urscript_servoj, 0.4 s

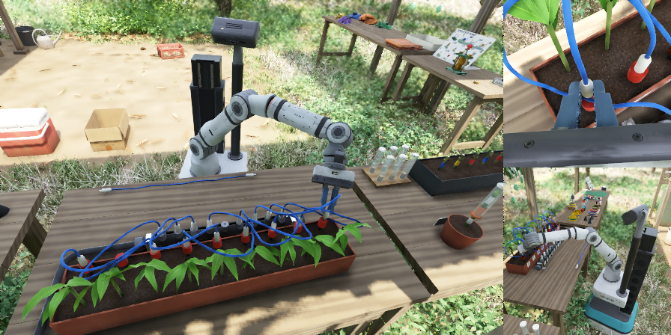R joints -51 34 56 -42 70 70, 611 454 165, 70 -14 -70, -20 -98 0, 13. Torso joints 186. Base. Camera 1111 208 726, -77 3 -64, -2 100 6
servoj([-0.8889, 0.5948, 0.9831, -0.7369, 1.2271, 1.2264])
rq_move(226)
set_torso([0.186])
set_base([0.000, 0.000, 0.0000])

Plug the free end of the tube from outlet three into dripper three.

servoj([-0.8889, 0.5966, 0.9608, -0.7332, 1.2422, 1.2119])
rq_move(255)
set_base([0.000, 0.000, 0.0004])
